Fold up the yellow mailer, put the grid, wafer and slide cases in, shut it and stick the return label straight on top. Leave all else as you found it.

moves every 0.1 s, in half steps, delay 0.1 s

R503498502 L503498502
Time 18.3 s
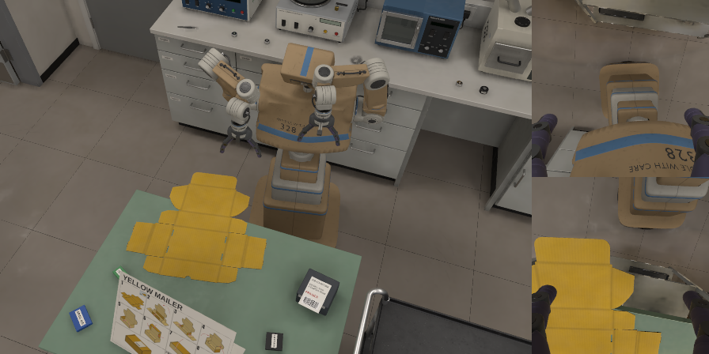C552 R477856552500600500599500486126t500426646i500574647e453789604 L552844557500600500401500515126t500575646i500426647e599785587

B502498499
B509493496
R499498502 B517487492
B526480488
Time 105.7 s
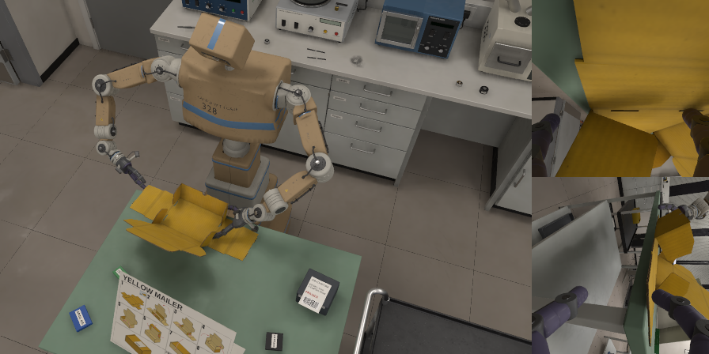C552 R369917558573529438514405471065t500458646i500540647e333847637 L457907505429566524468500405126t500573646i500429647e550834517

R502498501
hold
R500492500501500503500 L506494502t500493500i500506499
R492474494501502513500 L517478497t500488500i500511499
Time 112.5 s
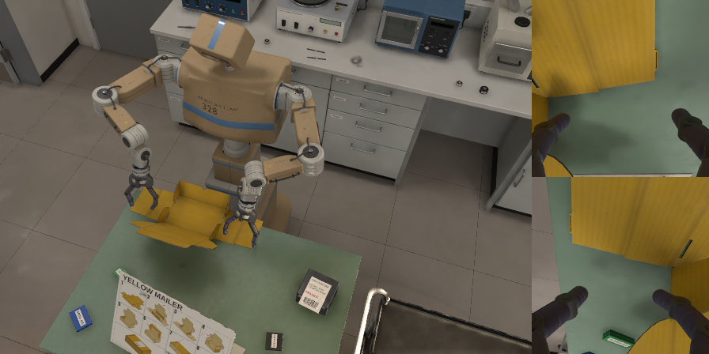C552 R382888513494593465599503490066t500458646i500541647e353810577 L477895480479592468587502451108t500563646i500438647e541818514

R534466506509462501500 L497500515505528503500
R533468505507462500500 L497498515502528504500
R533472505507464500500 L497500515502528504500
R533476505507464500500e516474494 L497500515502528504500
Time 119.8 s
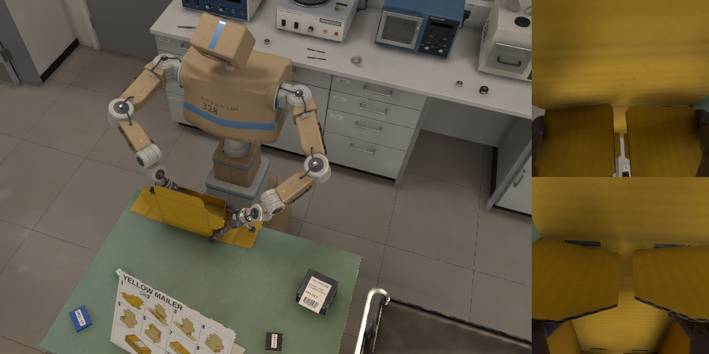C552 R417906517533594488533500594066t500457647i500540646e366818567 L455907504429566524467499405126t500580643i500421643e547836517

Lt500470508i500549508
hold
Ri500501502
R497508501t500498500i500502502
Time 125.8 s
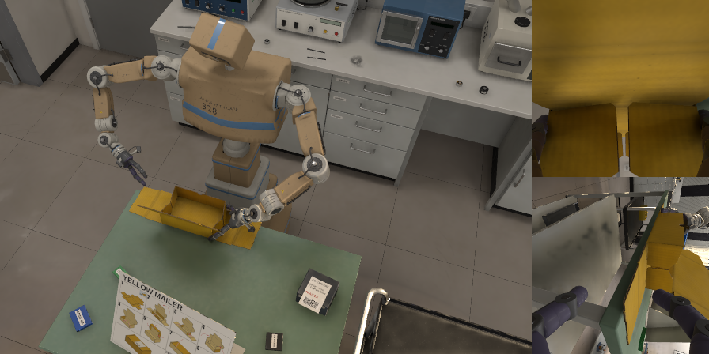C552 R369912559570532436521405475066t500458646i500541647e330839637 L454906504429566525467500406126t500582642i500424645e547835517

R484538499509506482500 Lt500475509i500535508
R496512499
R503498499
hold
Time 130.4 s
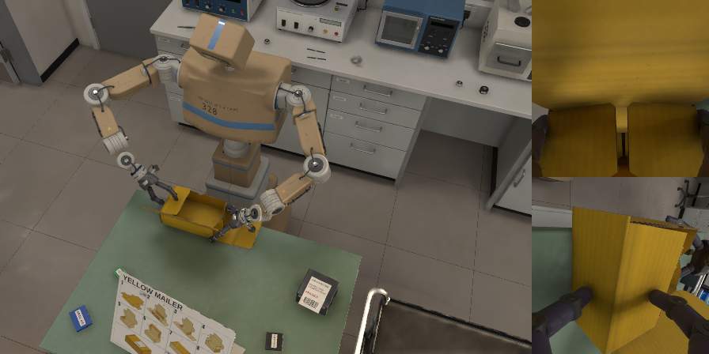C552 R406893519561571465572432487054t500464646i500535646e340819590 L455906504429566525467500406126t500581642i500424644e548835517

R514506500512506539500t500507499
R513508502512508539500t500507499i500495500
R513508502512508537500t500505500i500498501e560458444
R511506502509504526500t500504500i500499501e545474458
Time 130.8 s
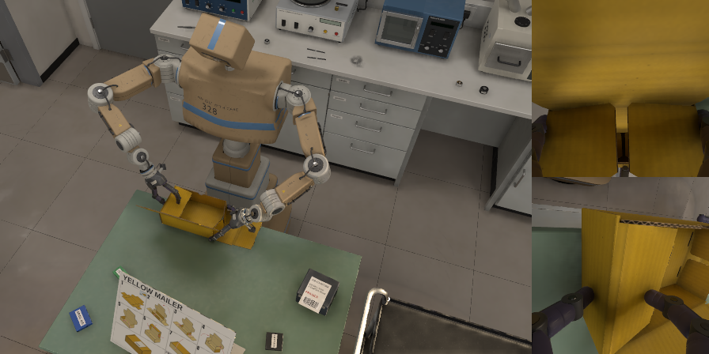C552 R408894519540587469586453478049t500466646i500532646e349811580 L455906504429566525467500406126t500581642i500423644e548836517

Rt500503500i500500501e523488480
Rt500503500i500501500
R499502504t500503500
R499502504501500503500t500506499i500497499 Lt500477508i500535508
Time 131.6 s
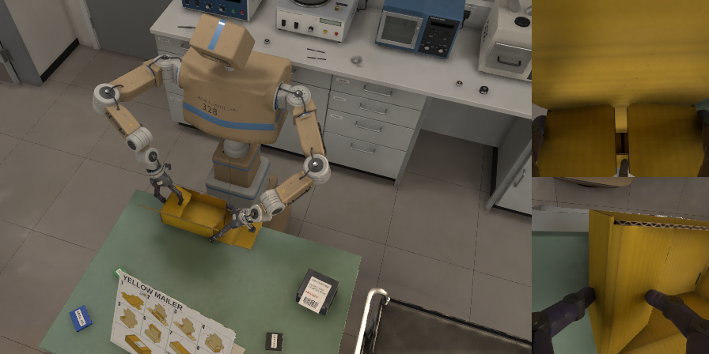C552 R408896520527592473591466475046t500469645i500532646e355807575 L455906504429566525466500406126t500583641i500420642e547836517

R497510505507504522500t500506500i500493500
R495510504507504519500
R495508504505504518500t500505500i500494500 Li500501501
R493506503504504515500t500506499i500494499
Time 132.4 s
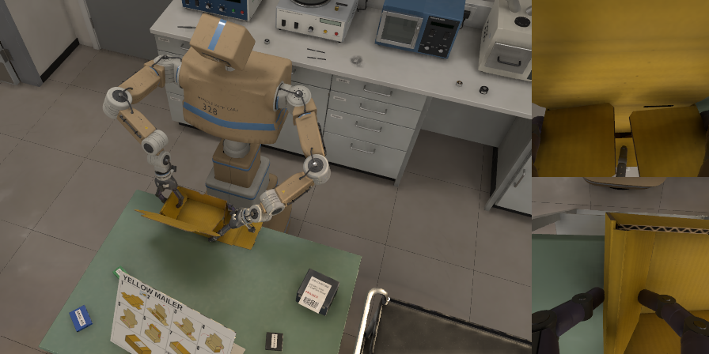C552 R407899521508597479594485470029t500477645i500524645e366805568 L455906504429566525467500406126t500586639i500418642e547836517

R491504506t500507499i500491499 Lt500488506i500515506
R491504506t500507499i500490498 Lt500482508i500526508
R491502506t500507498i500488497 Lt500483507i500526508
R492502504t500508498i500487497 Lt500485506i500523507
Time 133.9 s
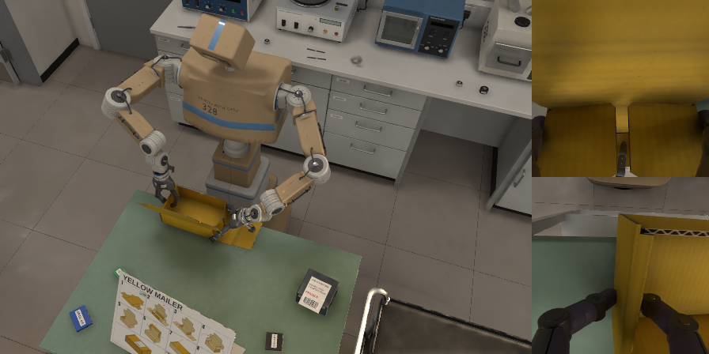C552 R404901521507597479594486469003t500491644i500511645e365806569 L455906504429566525467500406126t500584641i500419642e547836517

Rt500514494i500480490 Li500501500
Rt500511495i500483492 Li500501501
Rt500509496i500486494 Lt500496502i500506503
Rt500508497i500488495 Lt500493504i500512505
Rt500507498i500489496 Lt500491504i500516505
Ri500490496 Lt500482507i500529508
Rt500507497i500491496 Lt500472509i500544508
Lt500471508i500543507
Rt500506497 Lt500465510i500550508
hold
Rt500506498i500491497
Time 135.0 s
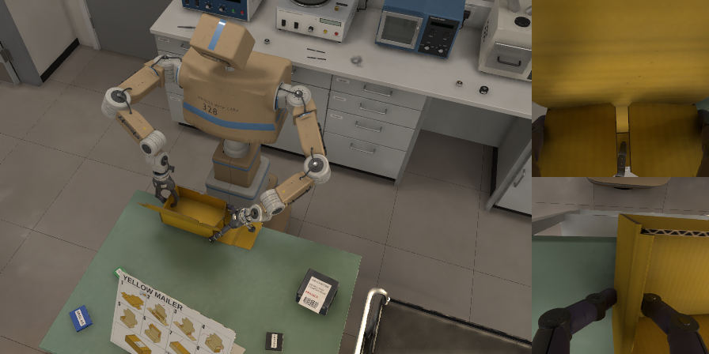C552 R404901521507597479594486469004t500490644i500511645e365806569 L455906504429566525467500406126t500581642i500423644e548836517

hold
Ri500492497 Lt500468509i500546508
Rt500509496i500487494 Lt500465509i500550507
R499500502t500519490i500473485
Rt500528482i500461472
Rt500528482i500461472
R501500503t500529481i500459470
R501500503500500500500i500459469
hold
L499498504t500474508i500538508
L505496503502502501500t500492504i500513505
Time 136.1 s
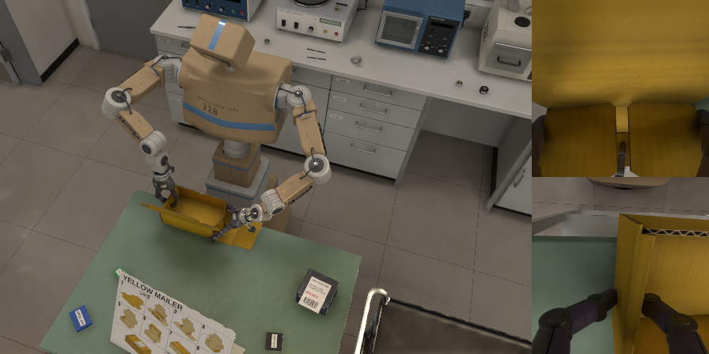C552 R404901521507597479594486469002t500492644i500510645e365806569 L455906504429566524467500405126t500581642i500423644e548836517

L512496501502502504500t500501500i500499500
L518494498t500502498i500497498
L521492497501500503500t500503497i500495496
L518492498501500503500t500510491i500486490
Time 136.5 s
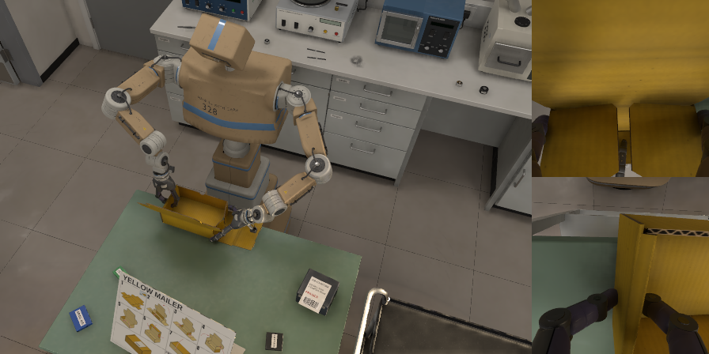C552 R405901521508597479594486469002t500492643i500511645e365806569 L458906503428564525467500406126t500584641i500422643e550835518

L517494497502500504500t500508494i500490494
L517492497502500504500t500504497i500493496
L517492497501500503500i500498499
Lt500499501
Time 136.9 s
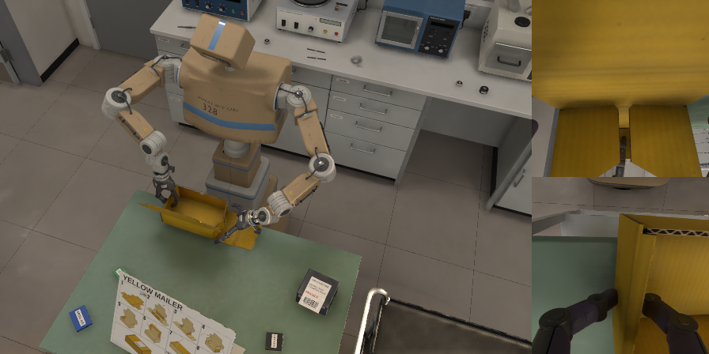C552 R405901521508597479594486469002t500492643i500511645e365806569 L461905502426562526467500406126t500592634i500411637e553836518

hold
hold
L504460522498502503500t500489508i500511508
L505424542497502508500
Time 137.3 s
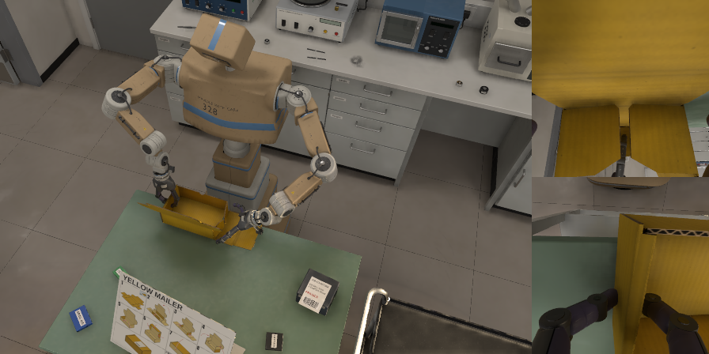C552 R405901521508597479594486469002t500492643i500511645e365806569 L462904502426562526467500406126t500591635i500411637e555834519

L492410548496502509500t500488508i500512508
L465422541496504509500t500489505i500513505
L431442531495504511500t500491503i500513503e471486485
L408464525494504513500t500492502i500511502e446502480
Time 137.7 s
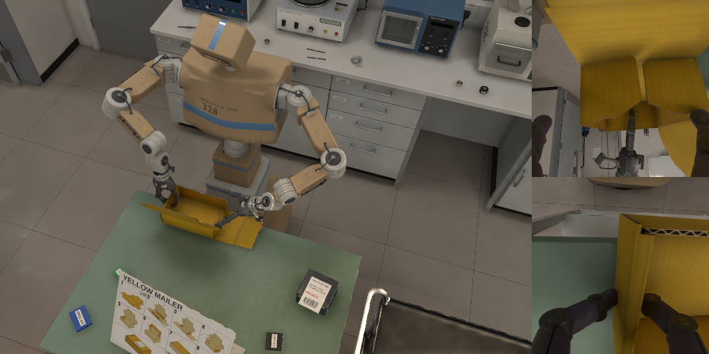C552 R404901522507597479594486469002t500492643i500511645e365806569 L458888511422558525465495406126t500575645i500426646e559830519

L403474529493504510500i500513500
L403476541493502510500t500496500i500506500
L405484545493500510500t500492500i500505500
L404492546496500509500t500490500i500503500
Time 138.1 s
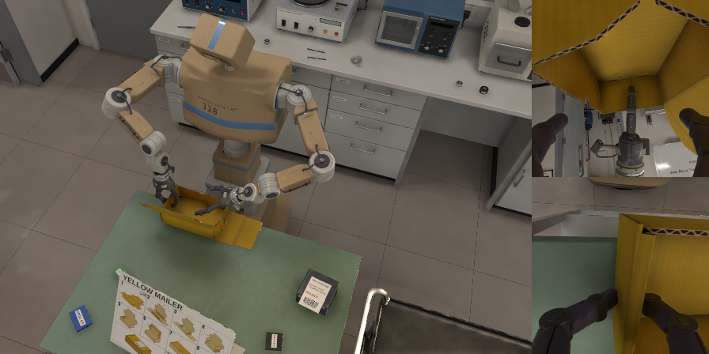C552 R404901521507597479594486469002t500492643i500511645e365806569 L439883517419553525464488408112t500568646i500439647e546833516

L402502545497502508500t500498501i500509501
Rt500528482i500458468 L406508540496500507500t500488503i500528501
L420510533t500499500i500500499
L440508525t500499498i500493499
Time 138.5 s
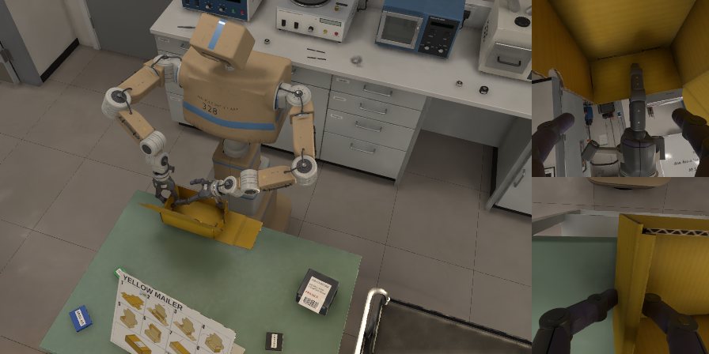C552 R404901521507597479594486469002t500492643i500511645e365806569 L419884526417549524464484408086t500558648i500454648e530838516

L464512514t500503498i500486499
L482518509
L494520506
L498520503
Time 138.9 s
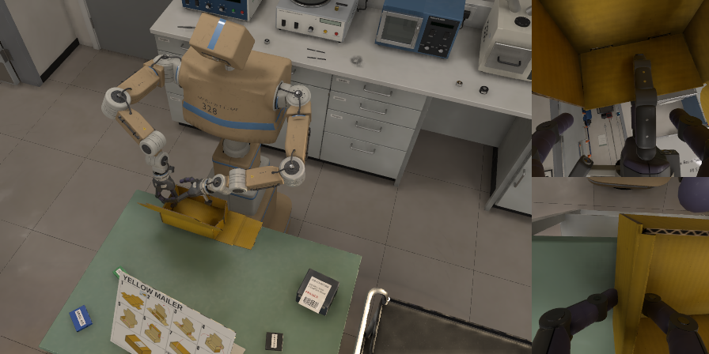C552 R404901521508597479594486469002t500492643i500511645e365806569 L412886528416549524464484408100t500559646i500443647e525840517

L498512496
L497504491
L496500488
L496502488
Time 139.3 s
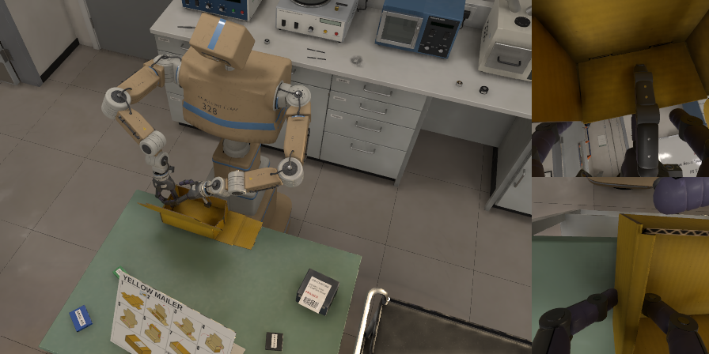C552 R404901521507597479594486469002t500492643i500511645e365806569 L411890527416549524464484408100t500559646i500442647e524841518

L497504493
L501508498
L502512501i500502500
L502512501
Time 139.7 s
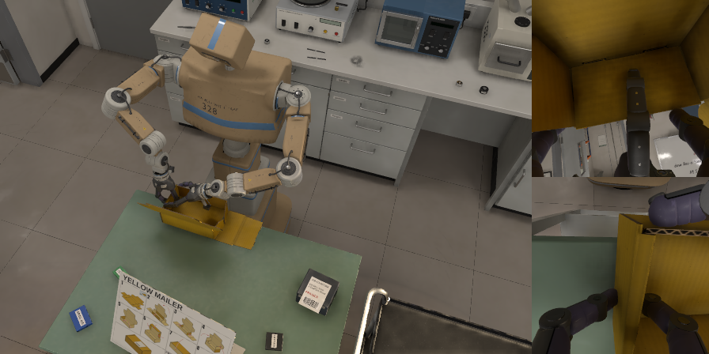C552 R404901521507597479594486469002t500492643i500511645e365806569 L410891525416549524464484408102t500559646i500440647e523842518

L502516501i500503500
L502518501
Lt500498500
Li500504501
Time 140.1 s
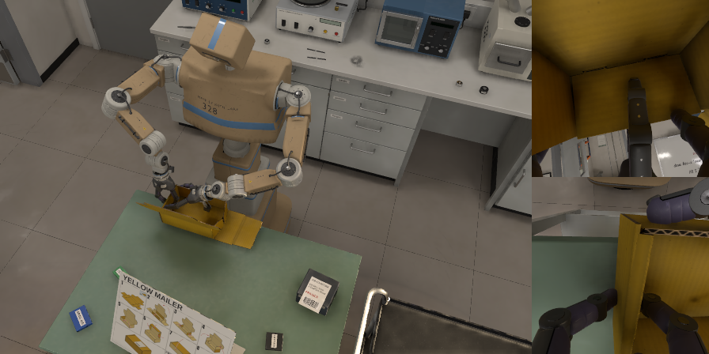C552 R404901522507597479594486469002t500492644i500510645e365806569 L411894525416549523465483408104t500561646i500440646e523844519

Lt500497500i500504501
L499498502500502500500t500497500i500505501
Lt500498500
Lt500495501i500509501
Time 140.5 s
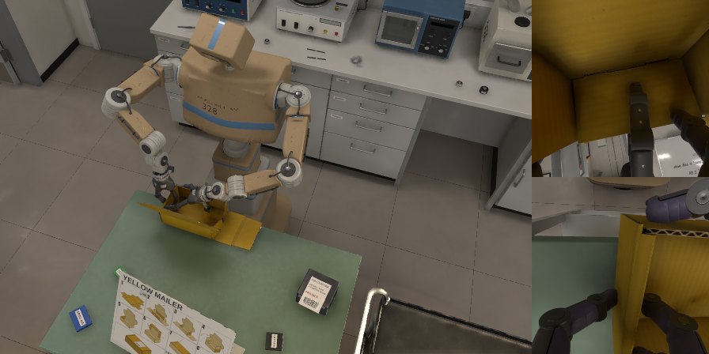C552 R404901522507597479594486469002t500492643i500510645e365806569 L411894525416549524464483408103t500560646i500440646e523844519

Rt500526485i500460471 Lt500492501i500514501
Rt500521489i500466478 Li500515501
Rt500516493i500473485 Li500513502
Rt500513494i500477488 Lt500498500i500509501
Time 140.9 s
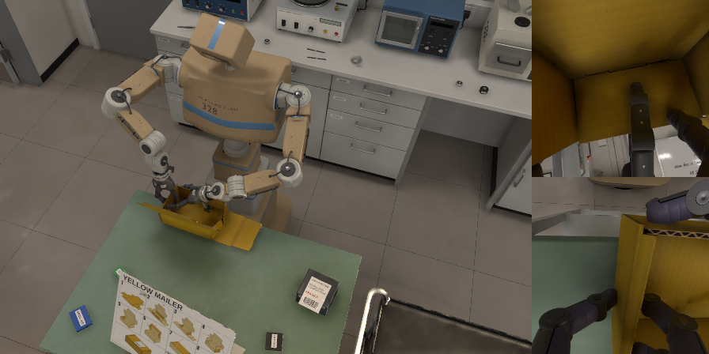C552 R404901521507597479594486469002t500491644i500510645e365806569 L411894525416549524464484408095t500555646i500443646e523844519

R503500502502500501500t500511495i500480490 Lt500501500i500506501
R503502502503500507500t500510496i500483492 Lt500502500i500504501
R503504502505498513500t500509497i500484493 Lt500503500i500503501
R505504503507498519500t500508497i500486494
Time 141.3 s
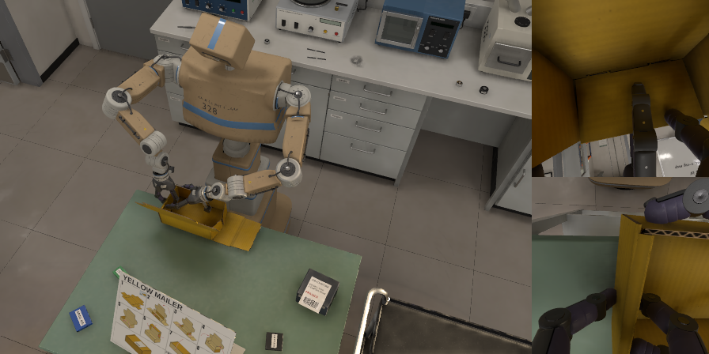C552 R404901521504598480594490469003t500490645i500510645e368805567 L411894525416549524464484408095t500554646i500443647e523844519

R505506503507500519500 Lt500503500i500502500
R505506503506500516500t500508497i500487495
R502506504505500513500i500488495
R502508504503500509500t500508497i500489495
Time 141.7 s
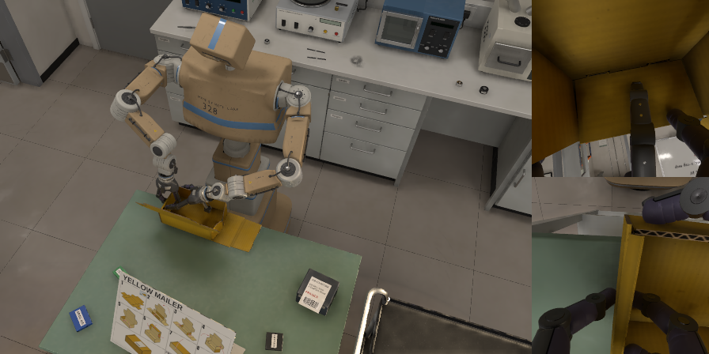C552 R404901521493599484595502469004t500490645i500510645e377804564 L411894525416549524464484408098t500557647i500442646e523844519

hold
R499508504 Li500502501
R499510504t500508497i500490497
hold
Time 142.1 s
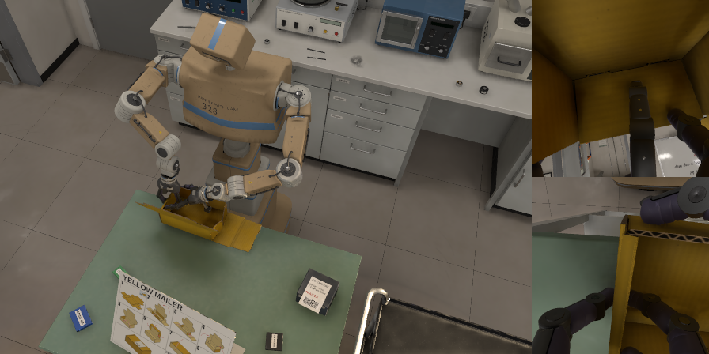C552 R404902521490598485595505469004t500489645i500510644e378805563 L411894525416549524464484408098t500557647i500442646e523844519

Li500502500
Lt500501500
Li500503500
Rt500510496i500487495
Rt500517492i500478489
Rt500519490i500475487
hold
R502504504
hold
R502506504
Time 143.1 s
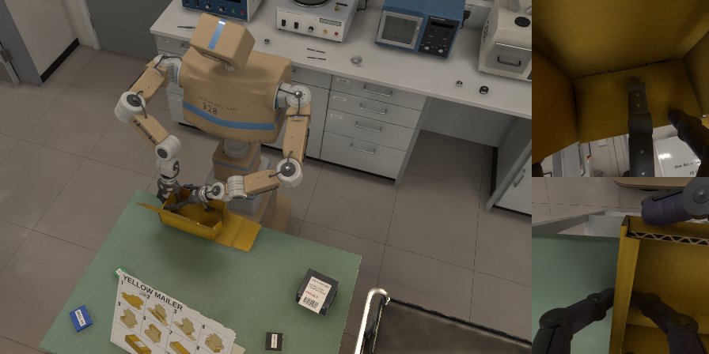C552 R404903521490598485595505469003t500490645i500510644e378805563 L411894525416549524464484408099t500557647i500442646e523844519

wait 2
L503490502
L506482502
L503472502
L498470503i500500501
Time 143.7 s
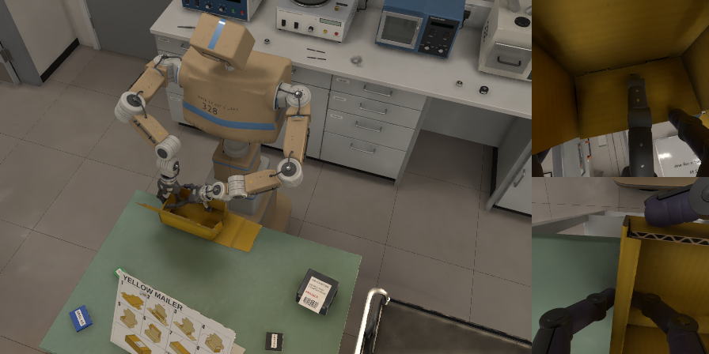C552 R404903521490598485595505469003t500491645i500510644e378805563 L412892525416549524464483408099t500558647i500442646e524842518

L491478503i500499500e489482495
L486490507
L488502507
L495508504i500501500
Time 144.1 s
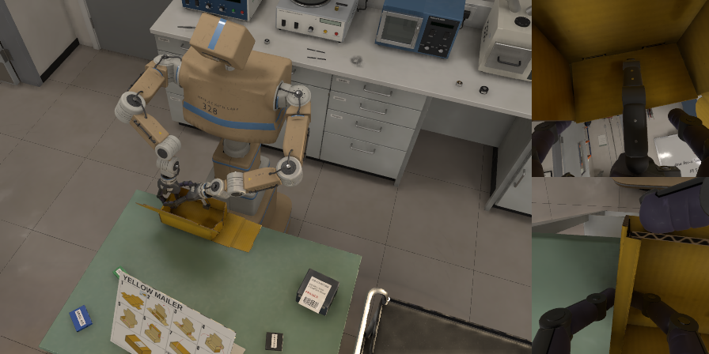C552 R404903521490598485595505469003t500491645i500510644e378805563 L409889526416549524464483408100t500558647i500441647e522840518

L499512502
L501512503
L501512503
L502514501t500500499
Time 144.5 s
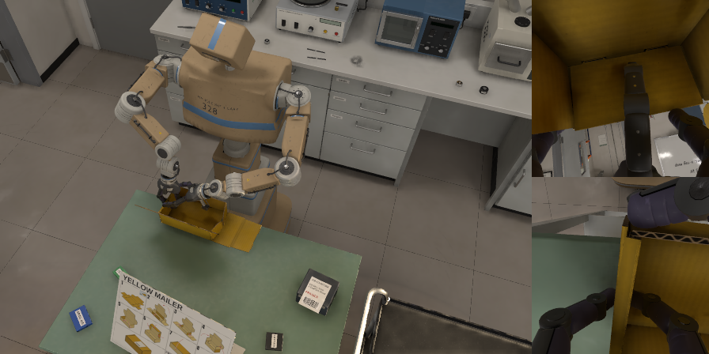C552 R404903521490598485595505469003t500491645i500510644e378805563 L409891526416549524464483408101t500558646i500441646e521841518

Li500502500
hold
hold
Rt500514493i500481492 Lt500499501
Rt500505498i500493498 Li500502501
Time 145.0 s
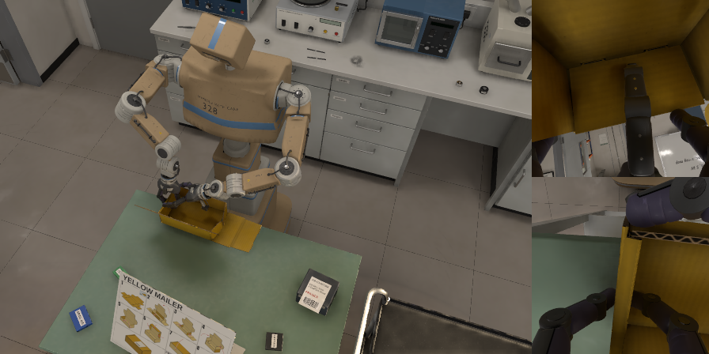C552 R404903521490598485595505469003t500491645i500510644e378806563 L409891526415548524464481409101t500559645i500441646e522842518

Rt500499500i500501500
Rt500497500i500503500 Li500503501
Rt500495500i500505500
Rt500483500i500516501 Lt500499501
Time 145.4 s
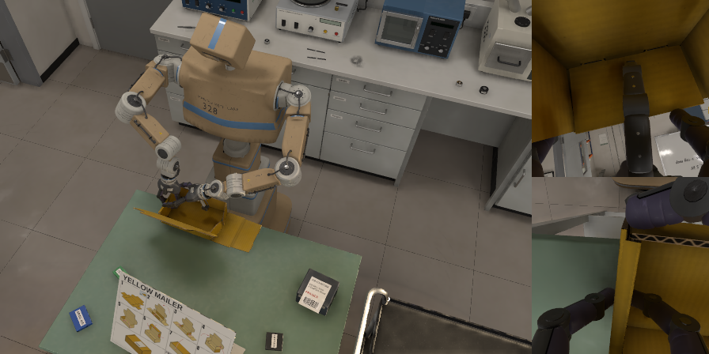C552 R404903521490598486595505469007t500488645i500512645e379806563 L409891526415548524464481409101t500559646i500441647e522842518

Rt500483500i500518501 Lt500498501
Rt500488501i500512502
Rt500497501i500504501
Rt500500501 Lt500497501
